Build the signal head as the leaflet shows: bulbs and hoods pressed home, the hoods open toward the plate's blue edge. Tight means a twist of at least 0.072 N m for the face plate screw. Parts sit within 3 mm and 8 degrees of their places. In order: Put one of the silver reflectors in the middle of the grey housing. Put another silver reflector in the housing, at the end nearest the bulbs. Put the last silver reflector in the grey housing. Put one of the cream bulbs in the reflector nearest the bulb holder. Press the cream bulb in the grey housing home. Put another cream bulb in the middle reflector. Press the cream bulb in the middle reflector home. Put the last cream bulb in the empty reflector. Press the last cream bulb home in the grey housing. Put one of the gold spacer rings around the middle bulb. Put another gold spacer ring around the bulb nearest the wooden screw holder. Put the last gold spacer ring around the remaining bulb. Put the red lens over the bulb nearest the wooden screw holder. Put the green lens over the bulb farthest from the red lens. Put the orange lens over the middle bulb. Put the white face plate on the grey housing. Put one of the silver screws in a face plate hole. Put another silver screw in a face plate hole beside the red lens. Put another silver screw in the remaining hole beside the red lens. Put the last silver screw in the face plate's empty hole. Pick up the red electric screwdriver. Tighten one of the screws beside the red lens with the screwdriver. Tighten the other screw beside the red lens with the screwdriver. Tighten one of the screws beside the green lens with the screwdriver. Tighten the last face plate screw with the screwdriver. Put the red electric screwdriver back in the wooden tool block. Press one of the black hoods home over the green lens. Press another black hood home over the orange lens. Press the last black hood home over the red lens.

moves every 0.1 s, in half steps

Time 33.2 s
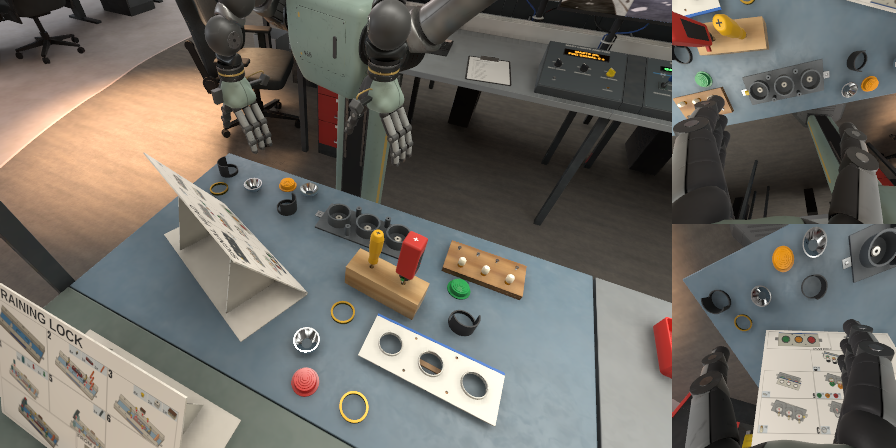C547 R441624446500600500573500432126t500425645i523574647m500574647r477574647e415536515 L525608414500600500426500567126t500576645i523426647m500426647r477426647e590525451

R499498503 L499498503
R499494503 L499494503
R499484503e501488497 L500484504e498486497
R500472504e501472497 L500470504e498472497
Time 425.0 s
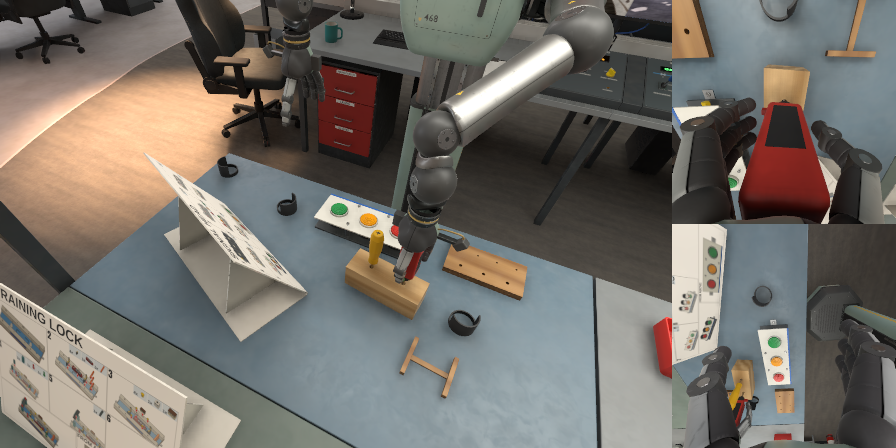C547 R480609454500600500543500590126t500427645i523571647m500571647r477571647e451518519 L545652362500600500446500416064t500542645i523460647m500460647r477459646e601549403

Lt500495500i500505500m500505500r500505500
hold
Lt500495500i500505500m500505500r500505500
Lt500495500i500505500m500505500r500505500
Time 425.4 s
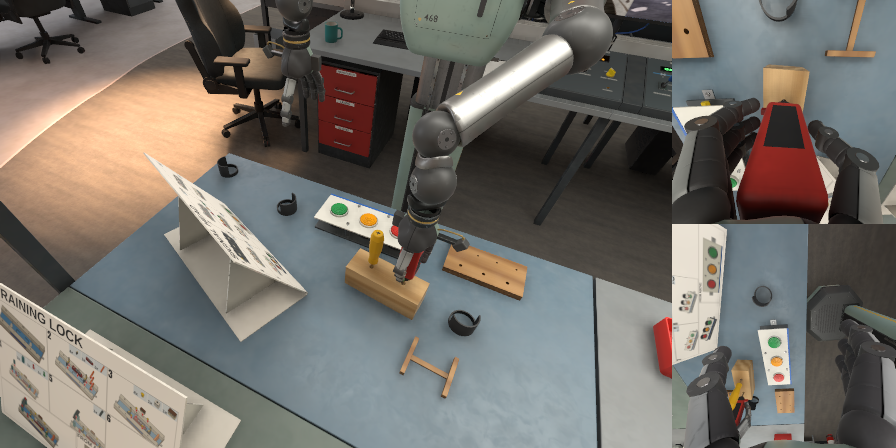C547 R480609454500600500543500590126t500427645i523571647m500571647r477571647e451518519 L545652362500600500446500416054t500537645i523465647m500465647r477464646e601549403

Lt500495500i500505500m500505500r500505500
Lt500495500i500505500m500505500r500505500
Lt500495500i500505500m500505500r500505500
Lt500495500i500505500m500505500r500505500
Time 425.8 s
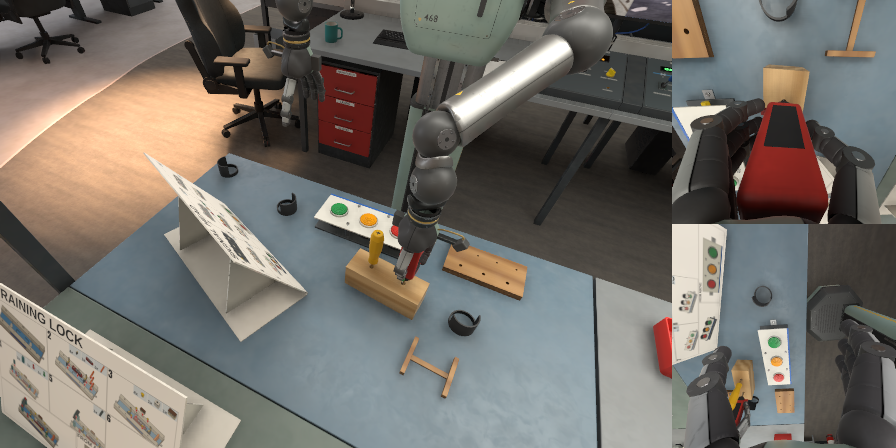C547 R480609454500600500543500590126t500427645i523571647m500571647r477571647e451518519 L545652362500600500446500416044t500532645i523471647m500471647r477470647e601549403

Lt500495500i500505500m500506500r500505500
Lt500495500i500505500m500506500r500505500
Lt500499500i500505500m500501500r500505500
Lt500501500i500501500r500505500
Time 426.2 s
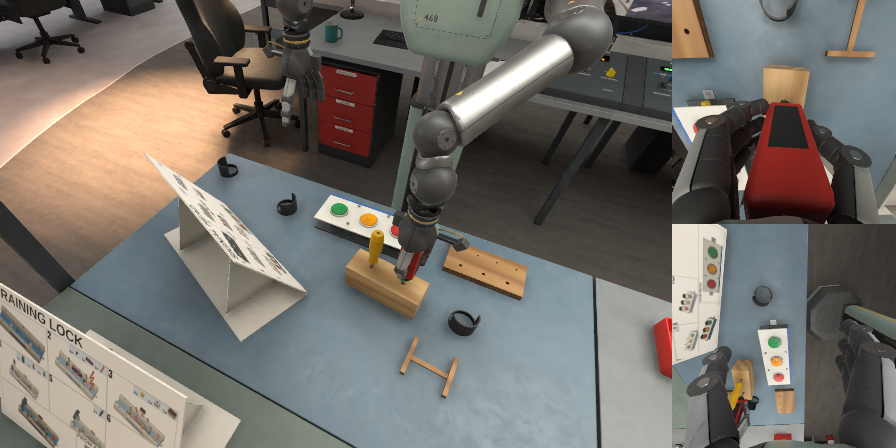C547 R480609454500600500543500590126t500427645i523571647m500571647r477571647e451518519 L545652362500600500446500416039t500530645i523474647m500473647r477475647e601549403

Lr500505500
Lt500499500i500501499m500502499r500500499
Lt500484496i500509498m500509498r500506498
Lt500470489i500517495m500516495r500513496
Lt500465485i500520494m500520494r500518495
Lt500466484r500518494
Lt500466484i500521493m500521493r500518494
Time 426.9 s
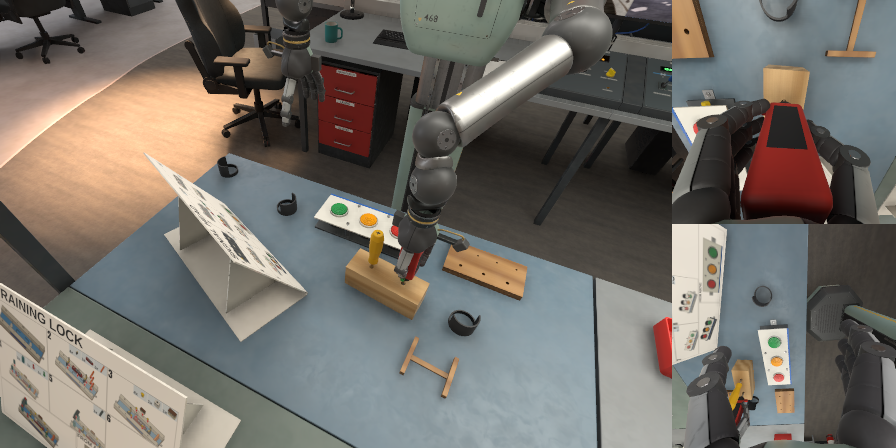C547 R480609454500600500543500590126t500427645i523571647m500571647r477571647e451518519 L545652362500600500446500416035t500527644i523475647m500474647r477478646e601549403

Lt500465484m500522493r500519494
Lt500465483i500522493r500519493
hold
L504494502t500463482i500523492m500523492r500520493
L504478502
L503456501
L504432502
